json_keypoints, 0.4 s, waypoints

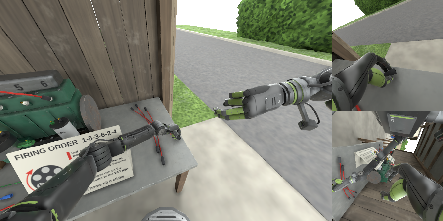R 389 -191 439, 64 57 -52, -65 76 3, 46, tips 15 16 124, 24 77 126, 7 77 125, -10 40 66, -22 39 59. L 560 -78 35, -7 -29 -95, -84 54 -10, 14, tips 15 -33 124, 23 -63 125, 6 -63 125, -10 -41 57, -22 -41 51. Base. Head 0 41. Camera 107 -3 676, 75 0 -66, 0 -100 0
{"right": {"points": [312.9, -259.9, 501.3, 410.8, -216.6, 437.8, 367.6, -166.3, 440.1], "thumb": [14.8, 15.7, 124.4], "index": [24.0, 77.3, 125.5], "middle": [6.7, 76.8, 125.2], "ring": [-9.8, 40.1, 65.8], "little": [-21.6, 38.9, 59.3]}, "left": {"points": [568.4, -43.8, 149.2, 545.2, -69.0, 32.9, 573.8, -87.5, 36.2], "thumb": [15.3, -33.4, 124.1], "index": [23.2, -62.6, 124.7], "middle": [6.5, -62.6, 124.9], "ring": [-10.1, -41.3, 56.8], "little": [-21.6, -41.1, 51.3]}, "base": [0.0, 0.0, 0.000], "head": [0.000, 0.720]}

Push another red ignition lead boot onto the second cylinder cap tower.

{"right": {"points": [329.0, -248.4, 450.9, 421.2, -211.0, 377.9, 387.5, -164.3, 382.1], "thumb": [15.8, 19.5, 124.5], "index": [24.0, 73.7, 125.5], "middle": [6.7, 73.2, 125.2], "little": [-21.4, 38.9, 59.4]}, "left": {"points": [509.6, -5.6, 200.0, 500.7, -67.9, 97.4, 517.8, -76.6, 103.1], "thumb": [17.3, -53.2, 117.1], "index": [21.9, -53.5, 121.7], "middle": [5.9, -52.7, 120.9], "ring": [-10.0, -42.1, 56.1], "little": [-21.5, -41.6, 50.6]}, "base": [0.0, -0.1, 0.000]}
